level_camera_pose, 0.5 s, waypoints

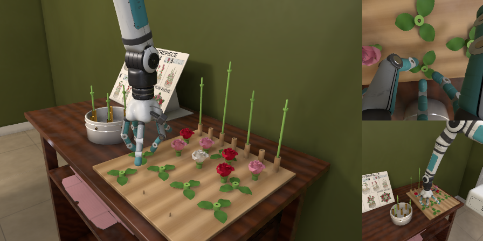R -96 366 705, 0 100 0, -95 0 31, 38, tips 0 -26 147, 113 -37 129, 16 22 147, -16 22 147, -111 -36 131. Base. Camera 418, 1 37 93, 100 -3 0
R476591426500600500405500531038t500500500i500500500m500500500r500500500l500500500 B500500500

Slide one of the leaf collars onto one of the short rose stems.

R476598426500600500405500531017t500513500i500500501m494491500r505492500l498499498
